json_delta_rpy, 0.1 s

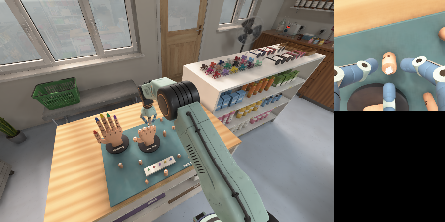R 624 14 58, 0 1 -100, -68 -74 0, 35, tips 0 -25 146, 22 13 146, -22 13 146. Base. Camera 47 173 712, 66 -32 -68, -44 -90 0

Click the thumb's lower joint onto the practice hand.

{"arm": {"position": {"x": -0.3, "y": -0.5, "z": -3.9}, "grip": 0.19, "thumb": {"thumb_x": 0.0, "thumb_y": 1.1, "thumb_z": 0.0}}}
